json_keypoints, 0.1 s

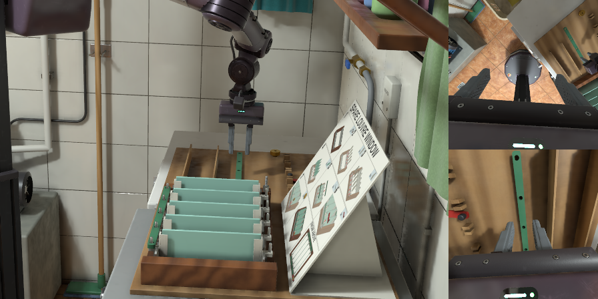R 436 -315 91, -1 1 -100, -71 71 1, 30. L 483 37 478, 0 0 -100, 0 -100 0, 110. Base. Camera -783 -1547 669, 65 69 -32, 73 -68 4
{"right": {"points": [437.3, -316.2, 211.2, 453.9, -333.2, 90.9, 418.5, -297.8, 91.5]}, "left": {"points": [483.5, 36.3, 598.1, 483.2, -28.5, 478.0, 483.3, 101.5, 478.2]}, "base": [0.0, 0.0, 0.000]}

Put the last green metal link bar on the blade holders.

{"right": {"points": [438.0, -316.4, 197.2, 455.8, -333.5, 77.1, 420.3, -298.2, 77.3]}, "left": {"points": [482.4, 35.8, 598.6, 482.1, -29.0, 478.5, 482.1, 101.0, 478.7]}, "base": [0.1, 0.0, 0.000]}
